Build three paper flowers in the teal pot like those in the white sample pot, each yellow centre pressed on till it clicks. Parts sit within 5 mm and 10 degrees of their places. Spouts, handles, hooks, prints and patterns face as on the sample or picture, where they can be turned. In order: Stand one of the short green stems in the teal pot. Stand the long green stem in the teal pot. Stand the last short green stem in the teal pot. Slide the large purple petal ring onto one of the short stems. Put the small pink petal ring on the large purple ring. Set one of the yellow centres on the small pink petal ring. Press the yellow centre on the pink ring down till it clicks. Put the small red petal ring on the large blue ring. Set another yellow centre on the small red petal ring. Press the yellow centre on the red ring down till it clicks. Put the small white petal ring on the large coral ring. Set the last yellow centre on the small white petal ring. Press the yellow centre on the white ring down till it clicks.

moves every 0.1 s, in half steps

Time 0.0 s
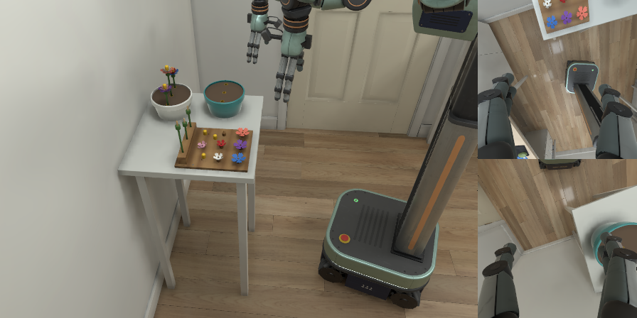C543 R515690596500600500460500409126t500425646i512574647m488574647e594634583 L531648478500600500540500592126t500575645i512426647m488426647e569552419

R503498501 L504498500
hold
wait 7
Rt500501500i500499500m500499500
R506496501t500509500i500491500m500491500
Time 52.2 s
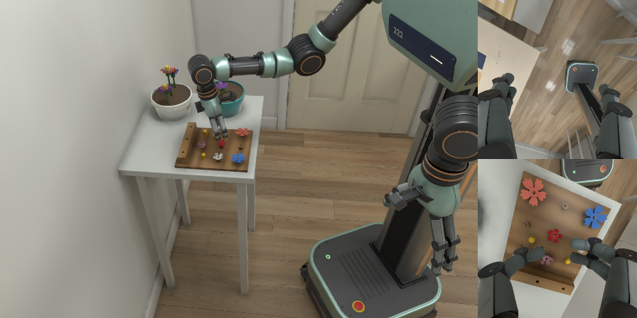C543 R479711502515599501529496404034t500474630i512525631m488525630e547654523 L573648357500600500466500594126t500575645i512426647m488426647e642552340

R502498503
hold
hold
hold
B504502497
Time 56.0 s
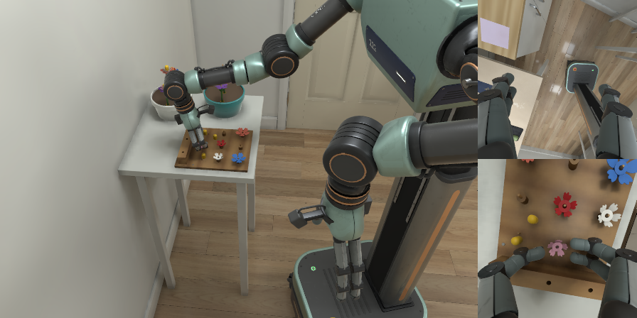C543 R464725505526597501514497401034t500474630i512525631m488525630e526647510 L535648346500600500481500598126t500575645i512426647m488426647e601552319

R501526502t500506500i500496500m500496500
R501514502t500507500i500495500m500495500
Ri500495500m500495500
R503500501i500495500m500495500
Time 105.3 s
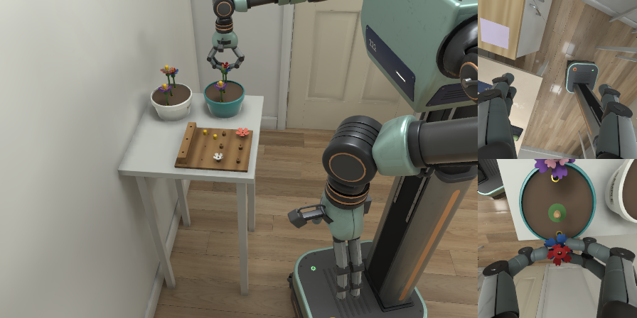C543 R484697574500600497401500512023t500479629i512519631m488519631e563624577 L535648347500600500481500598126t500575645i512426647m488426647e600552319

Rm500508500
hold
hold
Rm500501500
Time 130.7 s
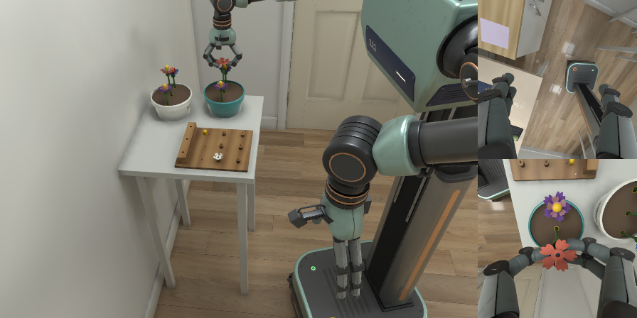C543 R482686561497600499401497509021t500481629i512518630m488519630e562623578 L535648347500600500481500598126t500575645i512426647m488426647e600552319

R502502499
R502508499
R502512499
R503516501
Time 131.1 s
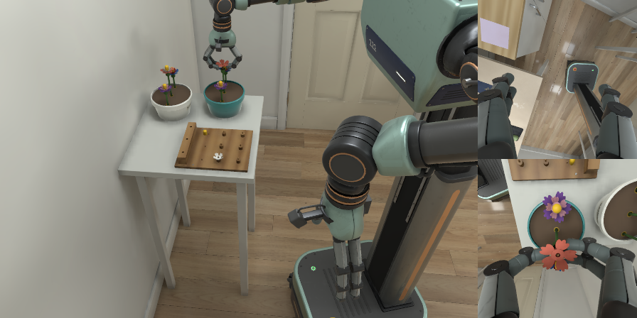C543 R482688561497600499400497509021t500481629i512518630m488519630e562625577 L535648346500600500481500598126t500575645i512426647m488426647e600552319

R503520501
R502520499i500500501
R502512499t500496501i500504501m500503501
Rt500490501i500510501m500510501
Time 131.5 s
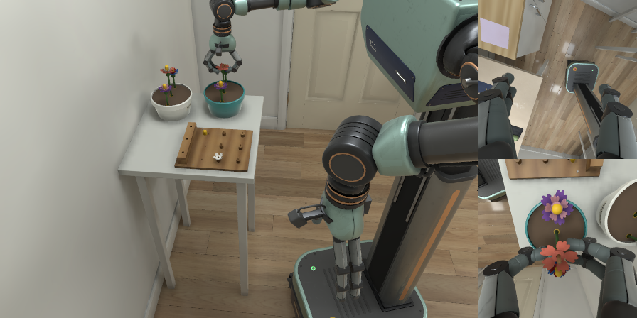C543 R482692561497600499401497510024t500479630i512520631m488520631e562628575 L535648346500600500481500598126t500575645i512426647m488426647e600552319

R503498501t500486501i500513501m500513501
R503498501t500489501i500511501m500511501
hold
hold
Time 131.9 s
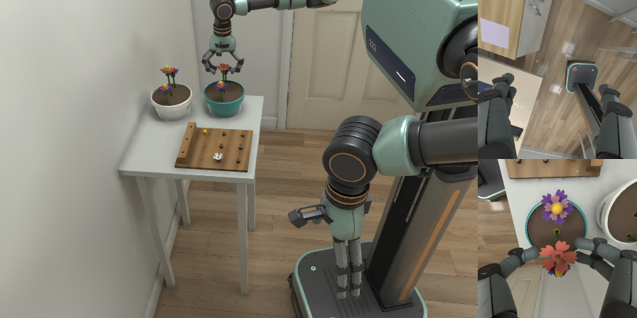C543 R482692561497600499401497509048t500467631i512532632m488532632e562628575 L535648346500600500481500598126t500575645i512426647m488426647e600552319

Rm500502500
Rm500501500
hold
hold
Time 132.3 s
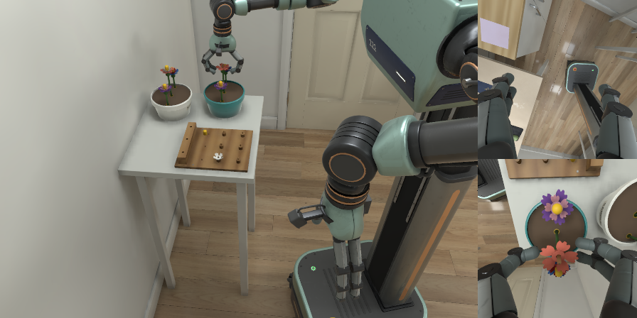C543 R482692561497600499401497509049t500466631i512533632m488533632e562628575 L535648346500600500481500598126t500575645i512426647m488426647e600552319

R503482501
R502466499
R501454494500502500500
R502452485501506497500t500504499i500496499m500496499
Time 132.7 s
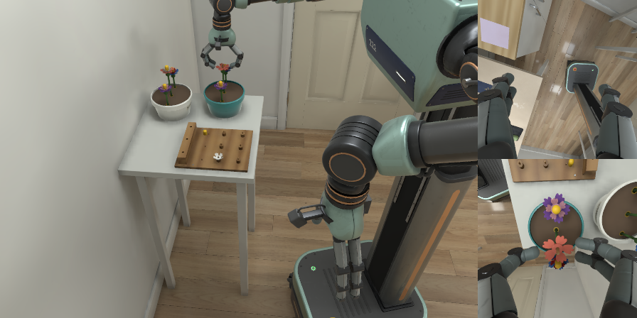C543 R482685560497600499401497510049t500466631i512532632m488533632e562624577 L535648347500600500481500598126t500575645i512426647m488426647e600552319

R502470454501512497500t500505499i500495499m500495499
R498492418501514497500t500504499
R497510401502514496500t500502499i500496499m500496499
R496518392502512496500t500504499i500499499m500499499
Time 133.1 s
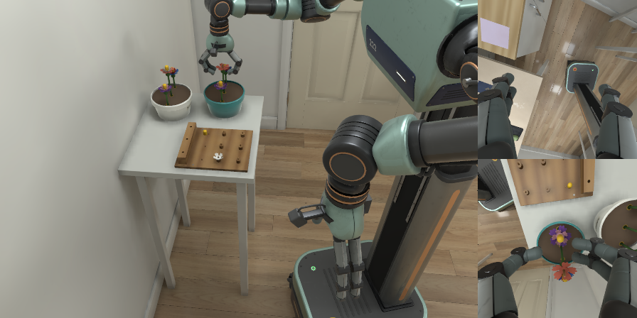C543 R481684543499600500402499520040t500471630i512527631m488528631e558637568 L535648347500600500481500598126t500575645i512426647m488426647e600552319

R495522390501512497500t500507498i500497499m500497499
R496526392500510500500t500502499
R498530395500510500500t500504498i500495499m500495499
R498534400500510500500t500497501i500501501m500500501
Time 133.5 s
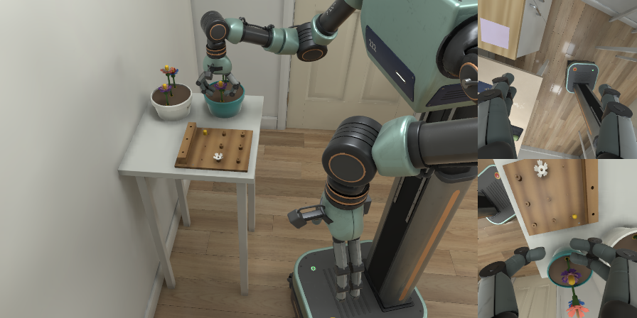C543 R480691520500600500404500528032t500475628i512524630m488524630e553655543 L535648346500600500481500598126t500575645i512426647m488426647e600552319

R498540402500508500500
R497546401500508500500
R497552408500510500500i500501500
R498560414501510502500m500501500
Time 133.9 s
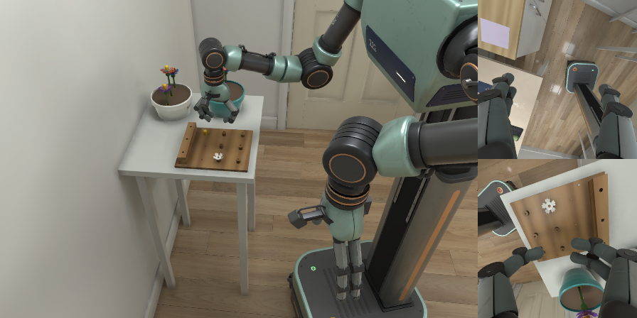C543 R479701500501600500406501534036t500472629i512526631m488526631e553663518 L535648346500600500481500598126t500575645i512426647m488426647e600552319

R499570423501510502500
R498576437500510500500
R501574460498510501500
R502564480499508503500
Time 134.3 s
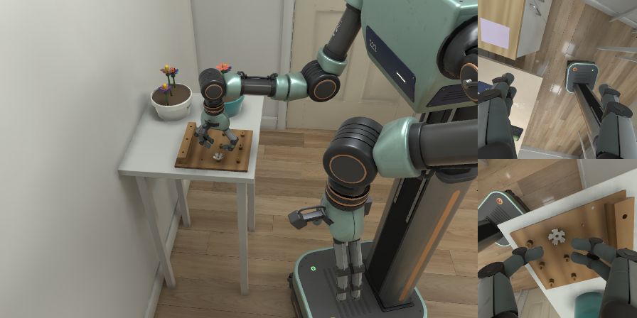C543 R478717488501600500409500541037t500472629i512526631m488526631e556665503 L535648346500600500481500598126t500575645i512426647m488426647e601552319

R501550494
R502534499498502501500
R501516502
hold
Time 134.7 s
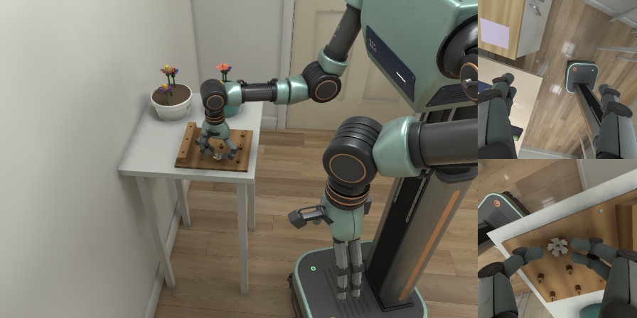C543 R478723487500600500409500542037t500472629i512526631m488526631e556665503 L535648346500600500481500598126t500575645i512426647m488426647e601552319

R501498502500500500500
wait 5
R500498504
hold
hold
hold
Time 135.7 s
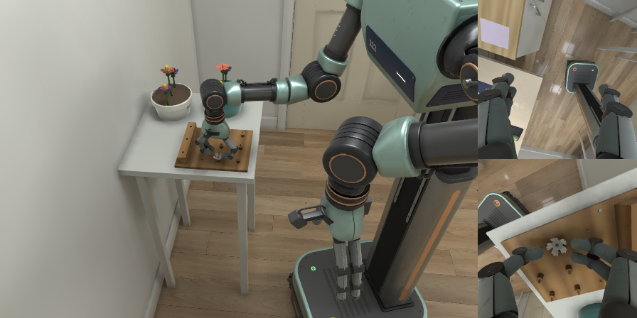C543 R478723487500600500409500542037t500472629i512526631m488526631e556665503 L535648346500600500481500598126t500575645i512426647m488426647e601552319

R503510501
R504522500500502500500
R504526500
R504520502t500505500i500496500m500495500
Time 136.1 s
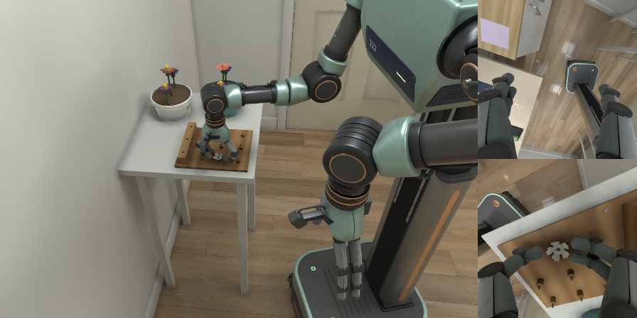C543 R478727487500600500410500543037t500472629i512526631m488526631e556665503 L535648346500600500481500598126t500575645i512426647m488426647e601552319

R501512502i500495500
Rt500505500i500495500m500495500
Rt500503500i500495500m500496500
R501498502
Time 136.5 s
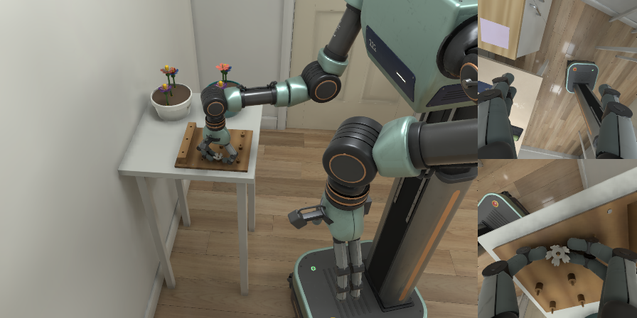C543 R478729487500600500410500543027t500478630i512521631m488521631e556665503 L535648346500600500481500598126t500575645i512426647m488426647e601552319

Rt500502500
Rt500499499m500498499
Rt500501499i500497499m500497499
Rt500499500i500499500m500499500
Rt500502499i500498499m500498499
Rt500501500i500501500m500501500
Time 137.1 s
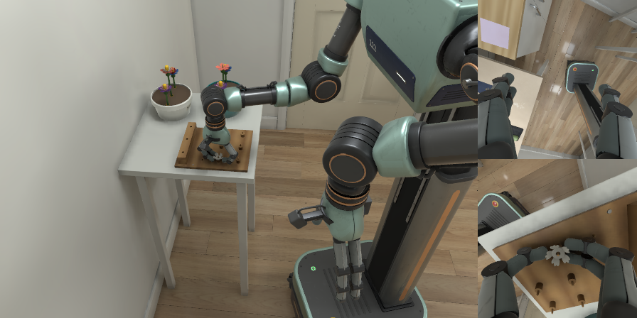C543 R478729487500600500410500543022t500478629i512518630m488518630e556665503 L535648346500600500481500598126t500575645i512426647m488426647e601552319

R502496503
R502484503t500501501
R502466503
R503444508500496500500
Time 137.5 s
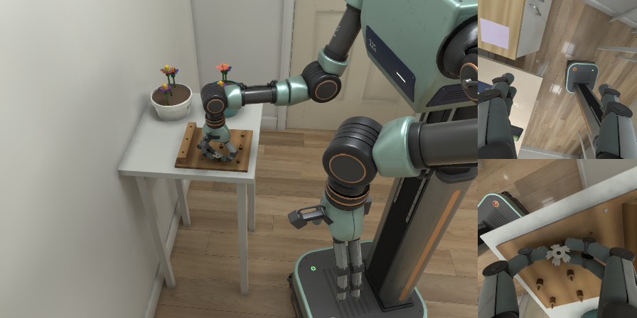C543 R478725487500600500410500543021t500480629i512518630m488519630e556665503 L535648346500600500481500598126t500575645i512426647m488426647e601552319

R502426518500494500500
R503418538500492500500
R505414561500490500500
R506418577500490500500
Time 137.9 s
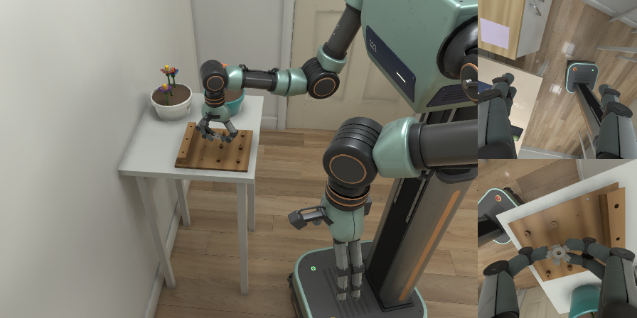C543 R479709495500600500407500538021t500480629i512518630m488519630e556665510 L535648346500600500481500598126t500575645i512426647m488426647e601552319

R505424587499490498500
R505432591499492498500
R506436593500492500500
R507442595500492500500
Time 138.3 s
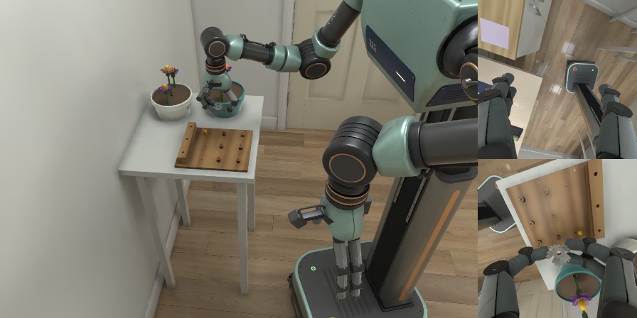C543 R480694513500600500405500532021t500480629i512518630m488519630e553660531 L535648346500600500481500598126t500575645i512426647m488426647e601552319

R508444599500492500500
R507448602500492500500
R507452602499492498500
R507456602499492498500
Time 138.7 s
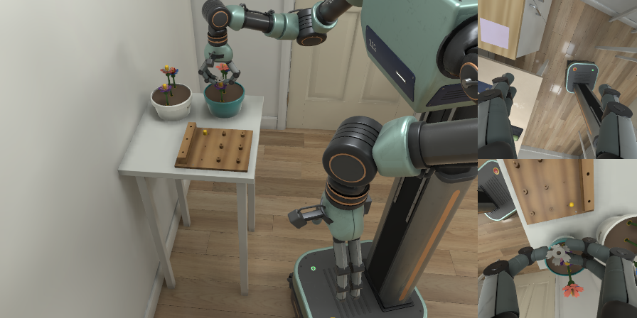C543 R481683534500600500403500526021t500480629i512518630m488519630e554646557 L535648346500600500481500598126t500575645i512426647m488426647e601552319

R508460603500492500500
R507466606500490500500
R509476601500490500500
R507492587500488500500
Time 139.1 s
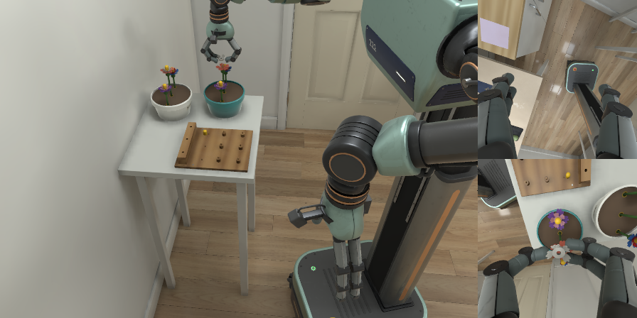C543 R482677556500600500402500519021t500480629i512518630m488519630e559623577 L535648347500600500481500598126t500575645i512426647m488426647e600552319

R505510565500488500500
R503522536500492500500
R503524512500496500500
R503516501
